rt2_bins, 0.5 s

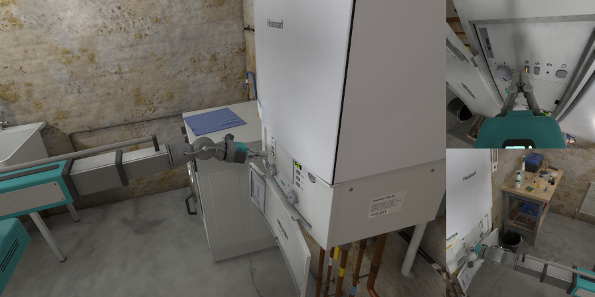R 92 -877 1065, -7 -95 -30, -1 -30 95, 0. Camera -603 -633 1504, 87 -14 -48, -22 -97 -10

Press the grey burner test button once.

0 134 204 129 129 128 128 47
